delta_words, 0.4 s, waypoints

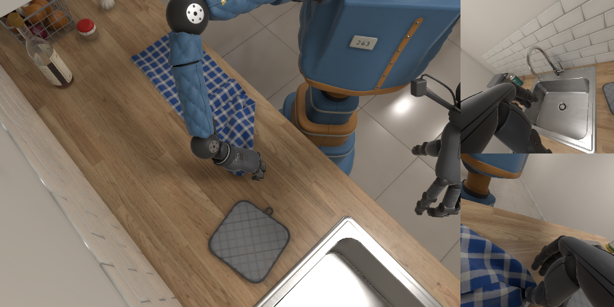R 49 950 344, 4 100 -1, 100 -4 -6, 29, tips 17 24 124, 26 70 125, 6 70 125, -15 70 121. L 365 604 196, 0 100 0, 6 0 100, 96, tips 17 13 122, 29 -106 123, 6 -107 125, -18 -107 121. Camera 990, 0 92 38, 100 0 0

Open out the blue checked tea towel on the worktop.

R left 2 up 39 away 9 open 5t500497500i500502500m500502500r500502500 L right 0
